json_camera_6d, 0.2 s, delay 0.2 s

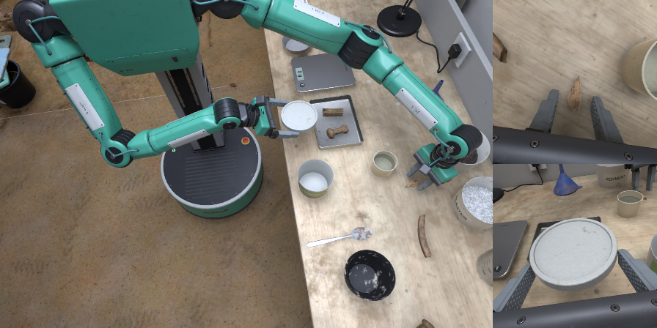R 135 -141 1028, 91 1 42, 19 87 -45, 108. L 526 50 1014, -11 52 85, -40 -81 44, 42. Camera 1010, -10 -43 -90
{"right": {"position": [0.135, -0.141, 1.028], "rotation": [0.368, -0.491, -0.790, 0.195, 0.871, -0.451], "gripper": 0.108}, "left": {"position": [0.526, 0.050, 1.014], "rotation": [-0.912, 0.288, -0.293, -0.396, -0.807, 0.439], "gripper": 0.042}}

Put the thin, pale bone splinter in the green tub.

{"right": {"position": [0.135, -0.142, 1.028], "rotation": [0.368, -0.491, -0.790, 0.195, 0.871, -0.451], "gripper": 0.100}, "left": {"position": [0.526, 0.056, 1.023], "rotation": [-0.912, 0.287, -0.294, -0.395, -0.808, 0.438], "gripper": 0.039}}
